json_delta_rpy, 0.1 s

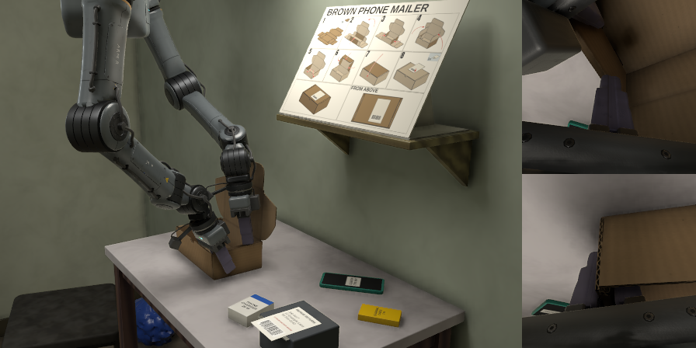R 262 -124 32, 41 8 -91, -39 92 -9, 16. L 322 -94 90, 13 -14 -98, 29 95 -9, 0. Base. Camera 140 -1406 616, 16 95 -25, 99 -16 0

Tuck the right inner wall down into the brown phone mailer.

{"right": {"position": {"x": 0.2, "y": 0.3, "z": -0.7}, "grip": 0.15}, "left": {"position": {"x": -0.1, "y": 0.5, "z": -0.7}}}
